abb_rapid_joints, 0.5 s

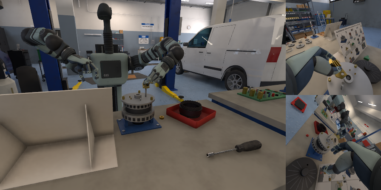R joints 150 48 43 107 21 -36 -72, 486 -136 241, 10 20 -98, 40 89 22, 53, tips 13 7 104, 20 72 105, 6 72 106, -8 34 55. L joints 127 33 42 73 -2 -46 -11, 602 99 234, -29 -65 -70, -91 41 0, 14, tips 12 -22 104, 12 -59 105, 5 -37 53, -8 -35 47. Torso joints 621. Base. Camera 1185 -105 384, -90 29 -33, 31 95 1
T_ROB_R: MoveAbsJ [149.8,48.2,42.9,106.6,20.9,-36.0,-72.4], vmax, fine, tool0;
T_ROB_R: g_MoveTo 53.1;
T_ROB_R: Set_thumb [12.8,6.6,104.3];
T_ROB_R: Set_index [19.9,72.3,105.4];
T_ROB_R: Set_middle [5.5,72.3,105.6];
T_ROB_R: Set_ring [-8.3,33.9,55.2];
T_ROB_L: MoveAbsJ [127.4,32.7,41.8,73.4,-1.9,-45.7,-10.7], vmax, fine, tool0;
T_ROB_L: g_MoveTo 13.7;
T_ROB_L: Set_thumb [12.4,-21.5,104.4];
T_ROB_L: Set_index [12.3,-58.5,104.9];
T_ROB_L: Set_middle [5.5,-37.1,53.1];
T_ROB_L: Set_ring [-8.4,-35.5,47.3];
Set_torso [621.1];
Set_base [0.0,0.0,0.0];

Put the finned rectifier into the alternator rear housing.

T_ROB_R: MoveAbsJ [149.9,48.2,42.9,106.7,21.0,-36.0,-72.4], vmax, fine, tool0;
T_ROB_R: g_MoveTo 53.5;
T_ROB_R: Set_thumb [12.8,6.8,104.3];
T_ROB_R: Set_index [19.9,72.7,105.4];
T_ROB_R: Set_middle [5.1,72.4,105.1];
T_ROB_R: Set_ring [-8.8,33.6,54.5];
T_ROB_L: MoveAbsJ [116.3,26.2,47.9,53.0,-10.2,-71.4,-16.6], vmax, fine, tool0;
T_ROB_L: g_MoveTo 0.6;
T_ROB_L: Set_thumb [13.7,-37.1,99.9];
T_ROB_L: Set_index [14.5,-43.4,100.9];
T_ROB_L: Set_middle [5.5,-37.9,52.4];
T_ROB_L: Set_ring [-8.4,-36.2,46.6];
Set_base [0.1,0.1,0.0];
